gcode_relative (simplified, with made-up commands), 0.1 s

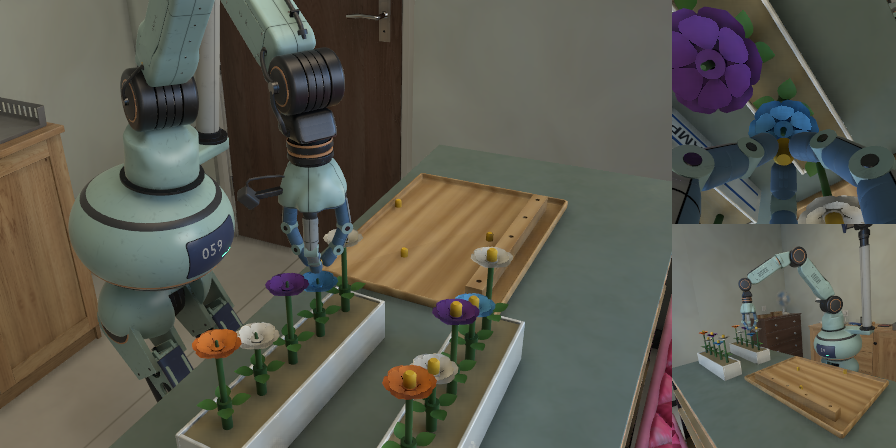R 463 -253 194, 1 0 -100, -41 91 0, 10, tips 0 -13 146, 11 6 146, -11 6 147. Base. Camera 918 -985 699, -44 77 -46, 87 48 -3

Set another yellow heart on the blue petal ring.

G91 G1 X0.2 Y-0.4 Z-2.2 A0.0 B0.0 C0.0 S0.0
